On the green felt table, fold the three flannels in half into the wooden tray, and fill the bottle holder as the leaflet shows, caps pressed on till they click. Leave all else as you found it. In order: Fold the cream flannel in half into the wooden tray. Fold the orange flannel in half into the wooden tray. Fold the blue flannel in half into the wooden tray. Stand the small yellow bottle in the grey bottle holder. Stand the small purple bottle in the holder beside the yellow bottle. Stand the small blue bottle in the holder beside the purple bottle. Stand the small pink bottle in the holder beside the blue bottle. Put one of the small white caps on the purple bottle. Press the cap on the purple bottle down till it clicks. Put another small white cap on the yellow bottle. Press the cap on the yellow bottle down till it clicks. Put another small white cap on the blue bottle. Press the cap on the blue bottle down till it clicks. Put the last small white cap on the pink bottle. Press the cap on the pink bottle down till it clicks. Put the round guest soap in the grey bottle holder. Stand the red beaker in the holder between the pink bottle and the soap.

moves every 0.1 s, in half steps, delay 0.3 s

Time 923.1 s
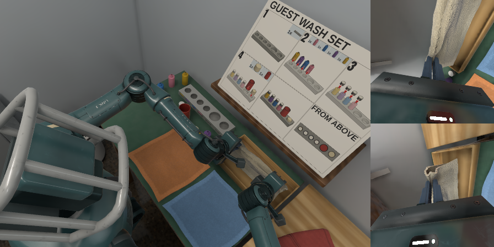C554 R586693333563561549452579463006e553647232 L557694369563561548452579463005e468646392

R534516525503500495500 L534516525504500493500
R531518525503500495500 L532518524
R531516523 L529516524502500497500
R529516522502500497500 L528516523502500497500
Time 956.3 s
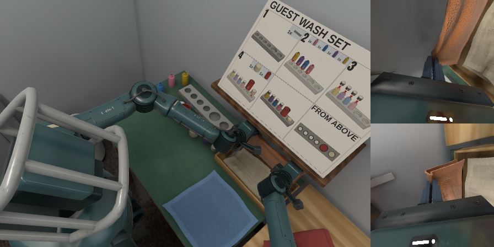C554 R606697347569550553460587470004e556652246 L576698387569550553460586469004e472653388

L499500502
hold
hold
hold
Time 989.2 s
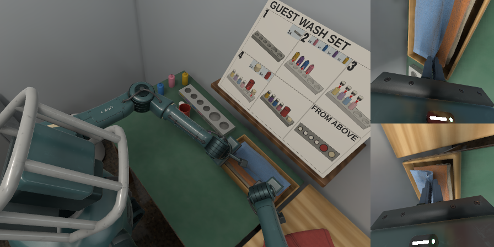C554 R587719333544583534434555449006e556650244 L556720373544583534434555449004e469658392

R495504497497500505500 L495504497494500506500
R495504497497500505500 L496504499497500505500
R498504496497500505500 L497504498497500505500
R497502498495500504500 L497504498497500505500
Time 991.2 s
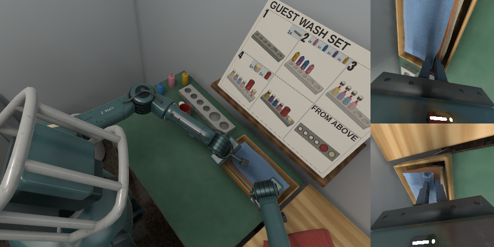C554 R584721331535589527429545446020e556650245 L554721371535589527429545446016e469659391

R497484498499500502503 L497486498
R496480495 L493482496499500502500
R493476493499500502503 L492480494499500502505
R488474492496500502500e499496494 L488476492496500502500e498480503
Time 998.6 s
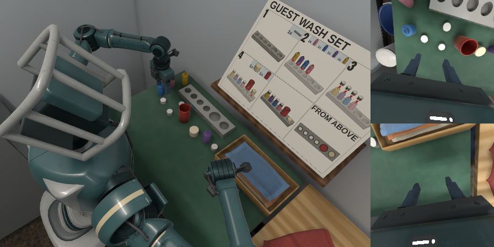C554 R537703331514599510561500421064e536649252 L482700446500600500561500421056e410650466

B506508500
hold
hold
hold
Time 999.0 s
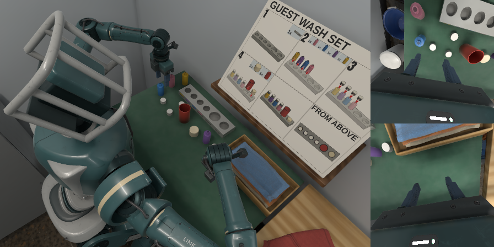C554 R536703340514599510561500421064e535649259 L482700455500600500561500421056e409650474

hold
L510500514
L519500525
L527502535
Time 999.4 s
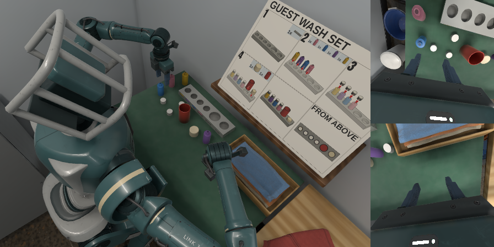C554 R536703340513599510561500421064e535649259 L482700455500600500561500421056e409650474

L533504541
L542506549
L547510555
L548514558
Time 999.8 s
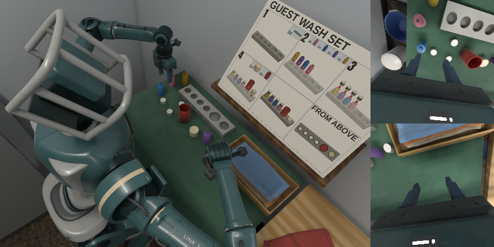C554 R536703340514599510561500421064e535649259 L486700461500600500561500421056e413651474

L551516558
L547520553e547502488
L544526546
L536530536
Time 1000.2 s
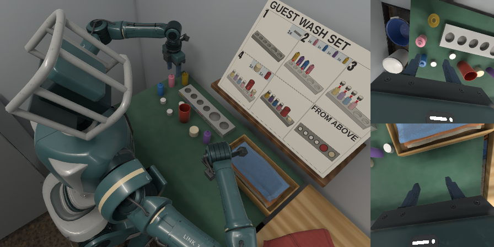C554 R536703340514599510561500421064e535649259 L496702474500600499561500421056e423652472

L529536529
L523534523
L518528517
L509516508
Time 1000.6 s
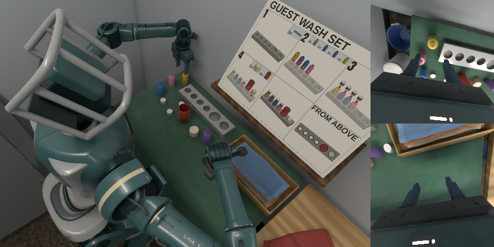C554 R536703340514599510561500421064e535648259 L504707482500600500561500421056e430653470

hold
hold
hold
L502506501
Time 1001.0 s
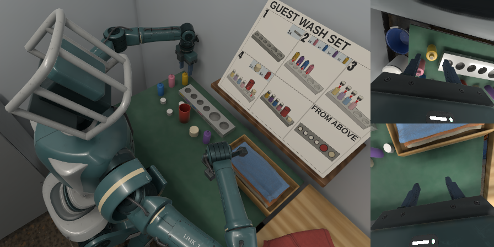C554 R536703340513599510561500421064e535648259 L508713486500600500561500421056e435656468

L502514501500500500496
L499524502
L499530502500500500493
L499534502
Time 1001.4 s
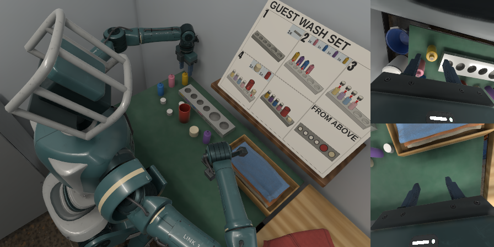C554 R536703340513599510561500421064e535649259 L508715486500600500561500421055e435657468

L500532500
L500526500
L500518500
L499510502
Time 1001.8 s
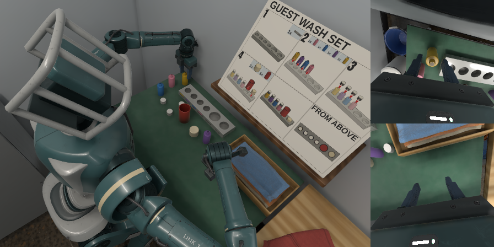C554 R536703340513599510561500421064e535649259 L507722486500600500561500421048e435660467

L500504500500502500497
L500500500
hold
hold
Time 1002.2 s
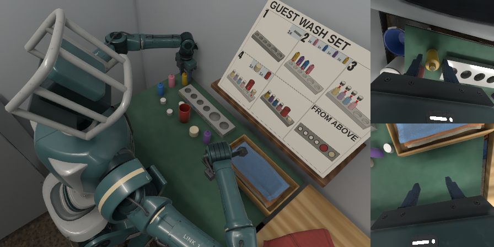C554 R536703340513599510561500421064e535648259 L507724486500600500561500421047e435662467

hold
L500500500500498500495
hold
L500500500500500500495
hold
L500500500500500500495
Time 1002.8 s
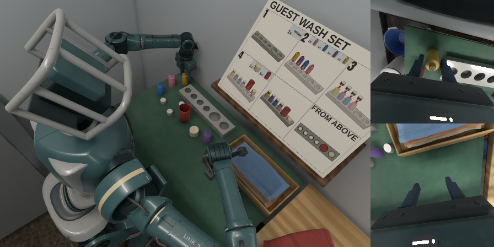C554 R536703340513599510561500421064e535648259 L507724486500600500561500421040e435662467

hold
L500500500500500500495
hold
hold
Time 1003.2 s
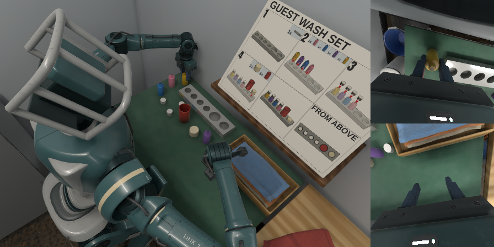C554 R536703340513599510561500421064e535648259 L507724486500600500561500421031e435662467

L500500500500500500505
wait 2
L500492500
L500486500
L500480500498500499500
L500480500e499486502
L498478499e501482503
L499478497
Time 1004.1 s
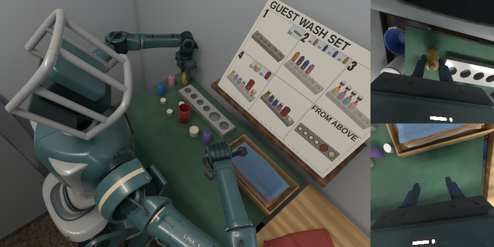C554 R536703340513599510561500421064e535648259 L507723486500600500561500421031e435661467

L500478493
L501480488
L503482478
L507484468
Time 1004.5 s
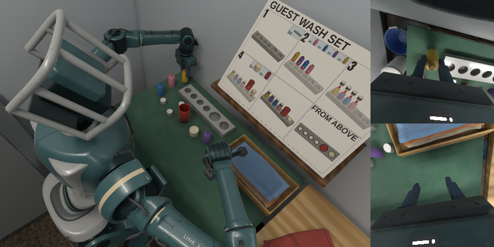C554 R536703340513599510561500421064e535649259 L507717486500600500561499421031e435658468

L508488462
L508494462
L506498466
L507502468
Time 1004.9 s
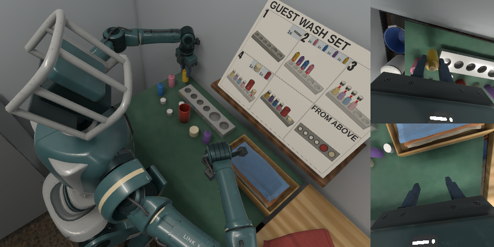C554 R536703340513599510561500421064e535649259 L508714481500600500561499421031e434657468

L504504472
L504504476
L503502481
L503502481
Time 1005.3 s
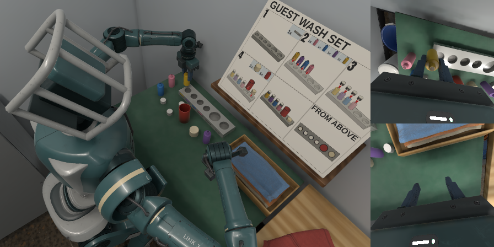C554 R536703340513599510561500421064e535649259 L510714474500600500561499421031e435656468

L504504483
L503504488
L502502494
L499502497
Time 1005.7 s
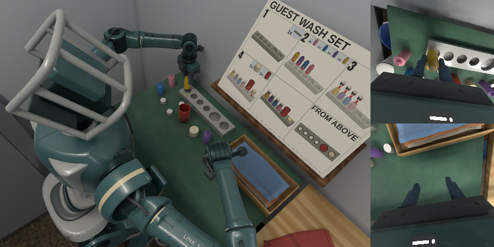C554 R536703340513599510561500421064e535649259 L511714469500600499561499421031e435657468

hold
L500500500
hold
L500502500
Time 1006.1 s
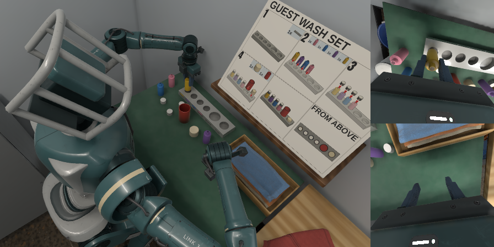C554 R536703340513599510561500421064e535649259 L511715467500600499561499421031e436657467

L502504501
L503506499
L501506498
L501508498
L500510500
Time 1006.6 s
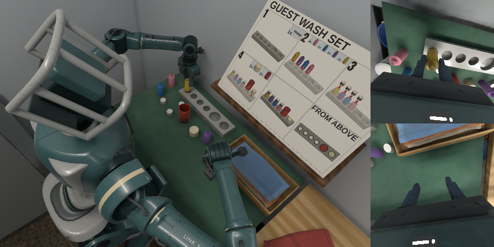C554 R536703340513599510561500421064e535649259 L511716467500600499561499421031e436658467

L500512500
L500510500
L500510500
L500510500
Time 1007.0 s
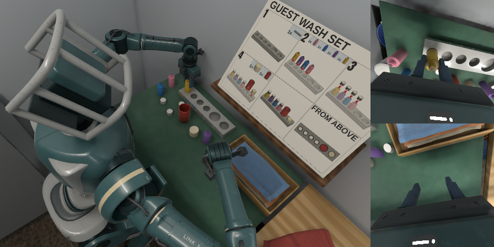C554 R536703340513599510561500421064e535649259 L511718467500600499561499421031e436658467

L500510500
L500510500e500496500
L500510500
L500508500
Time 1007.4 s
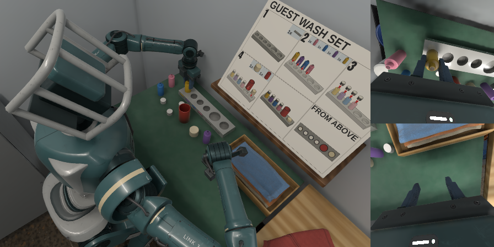C554 R536703340513599510561500421064e535649259 L511720467500600499561499421031e436660467

L500506500
L500500500
hold
hold
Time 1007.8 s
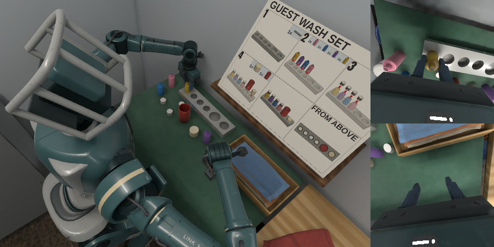C554 R536703340514599510561500421064e535649259 L511722467500600500561499421031e436660467

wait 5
L500500500500500500514
hold
L500498500
hold
hold
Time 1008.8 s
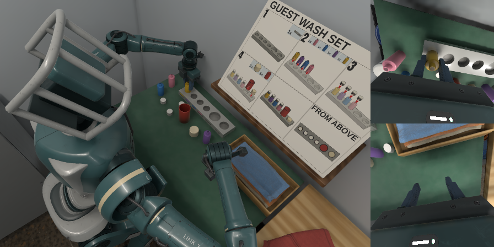C554 R536703340513599510561500421064e535649259 L511722467500600499561499421040e436660467

L500490500
L500478500500500500503
L500468500
L500466500
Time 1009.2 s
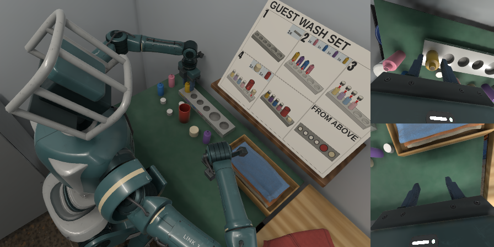C554 R536703340513599510561500421064e535649259 L511721467500600499561499421045e436659467

L500466500
L500468500
L501476498
L498490499500500500503
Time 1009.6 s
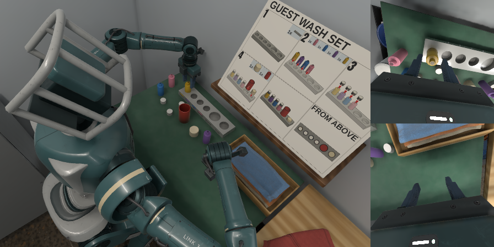C554 R536703340513599510561500421064e535649259 L511714467500600499561499421048e436656467

L500498500
hold
hold
hold
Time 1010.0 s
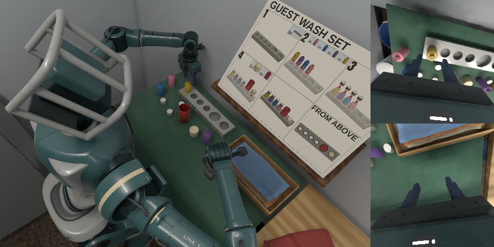C554 R536703340513599510561500421064e535649259 L511710467500600499561499421051e436655467

L498496489503500499500
L496490478505500496500
L496488471506500494500
L495488468504500493503
L494488462504500493500
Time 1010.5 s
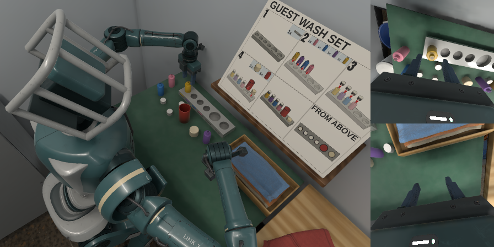C554 R536703340513599510561500421064e535649259 L511710466501600500561500421051e436655467

L494486458506500494500
L498490453507500493500e497488501
L499494447506500492500e504488498
L499496440506500492500
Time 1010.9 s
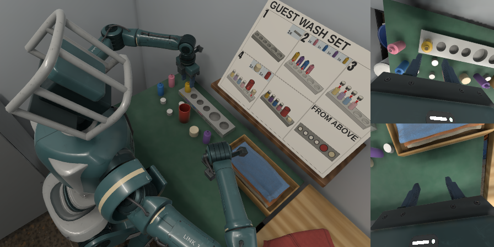C554 R536703340513599510561500421064e535649259 L510707459506600504561500421051e433654468

L500500431506500492500
L502502425507500490500
L505502420507500490500
L509502417507500490500
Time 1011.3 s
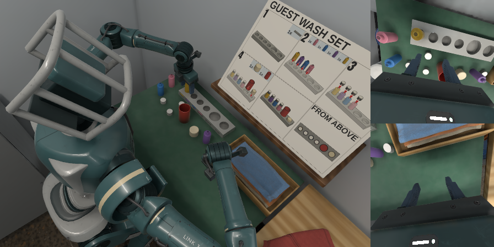C554 R536703340513599510561500421064e535649259 L510706445512599510561500421054e434651468

L513504415507500493500
L518504418506500494500e552490469
L524504427504500493500
L529506435504500493500
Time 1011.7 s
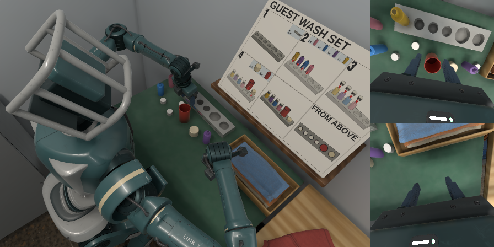C554 R536703340514599510561500421064e535649259 L511706428519597515561500421054e443651464

L531510439503500495500
L532512444
L530512451502502497500
L529514457
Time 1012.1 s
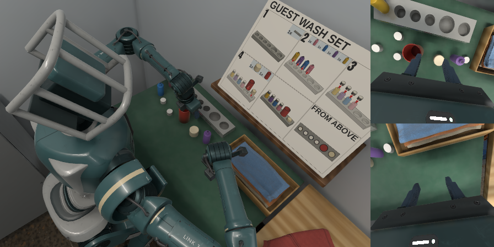C554 R536703340514599510561500421064e535649259 L516707414523595519561501421054e452650457

L525516462501500496500
L522516467
L520512470501500498500
L519510474
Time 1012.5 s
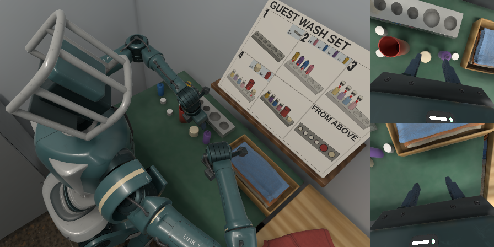C554 R536703340514599510561500421064e535649259 L523710403525595520561501421054e461652449

L517510478e518502476
L509506487e508494488
L503502495e503498495
R498498499 L498498499
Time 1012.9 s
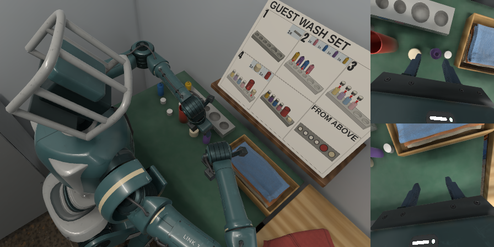C554 R536703340514599510561500421064e535648259 L528713395527594521561501421054e467654441

hold
R500500500
hold
hold
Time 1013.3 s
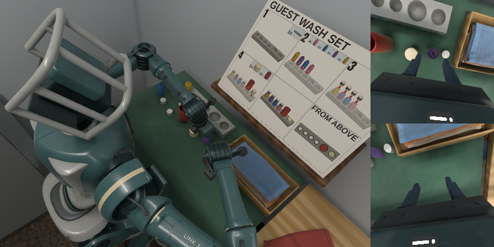C554 R536703340513599510561500421064e535648259 L529713395527594521561500421054e467654441

hold
hold
hold
R500508500 L500506500
R500516500e500514500 L500514500
R500524500e502524501 L500522500e501522498
L500524500
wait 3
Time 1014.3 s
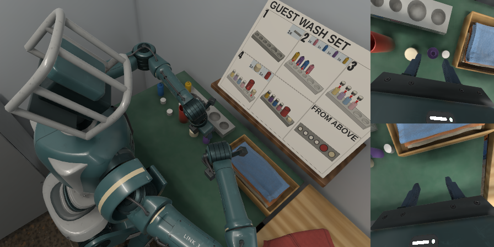C554 R536706340513599510561500421064e535651260 L528716395527594521561501421054e467657441

hold
hold
hold
hold
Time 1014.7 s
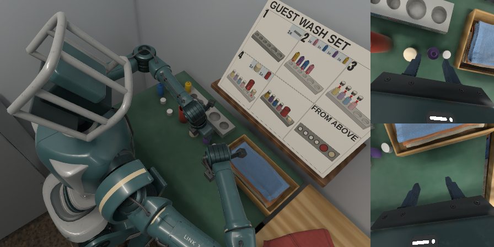C554 R536706340513599510561500421064e535651260 L528716395527594521561500421054e467657441

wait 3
L499500504 B500499500
L499500509 B499497500
L498500511 B497495500
L497498515 B496493500
L495498518 B496491500
L494500523 B495490500
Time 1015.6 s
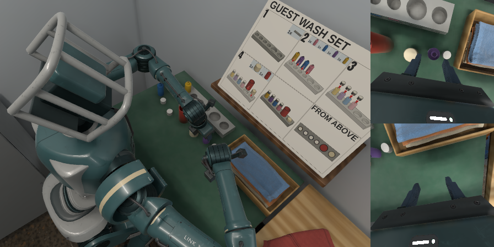C554 R537706339513599510561500421064e536651258 L529716395527594521561500421054e467657441

L495500526 B494489499
L494500527 B494488499
L494500530 B493486500
L496500531 B493486500
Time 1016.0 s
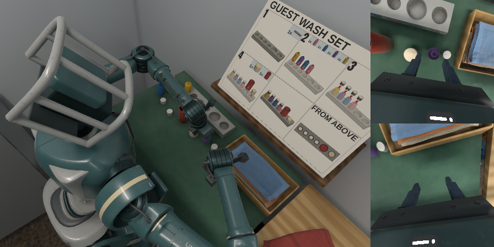C554 R537706335513599510561500421064e536651254 L528716395527594521561500421054e465657440

L493498532 B493486500
L493500532 B493486500
L494500530 B493486500
L494500530 B494487499
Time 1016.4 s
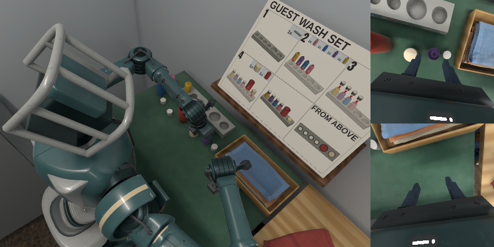C554 R539706329513599510561500421064e537651249 L528716395527594521561500421054e463657438

L494500527 B494488499
L495500526e487494513 B494489500
L496498521e489492509 B495490500
L495500518 B496492500
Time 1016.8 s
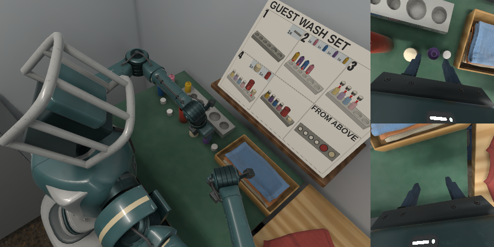C554 R540706322514599510561500421064e539651240 L529716395527594521561500421054e460658435

L497502515 B497493500
L498500511 B498495500
L498500506 B498497500
hold
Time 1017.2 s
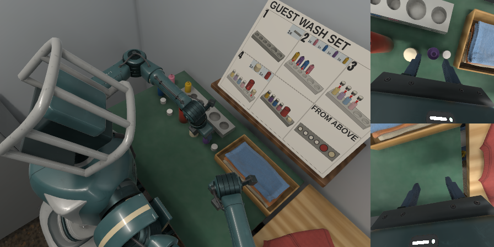C554 R541706317513599510561500421064e540651237 L528716395527594521561500420054e458657434

hold
hold
hold
L502504501
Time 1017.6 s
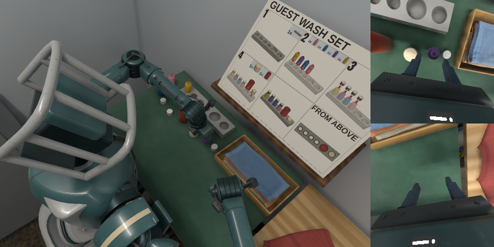C554 R541706316514599510561500421064e540651235 L528716395527594521561500421054e458657433

L505508503500500500497
L507512504
L508514506
L509518508
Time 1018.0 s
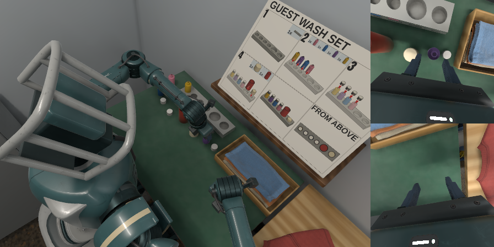C554 R541706316514599510561500421064e540651235 L529717395527594521561500421051e458657433

L509520508500500500496
L510518507
L510516507
L508512506
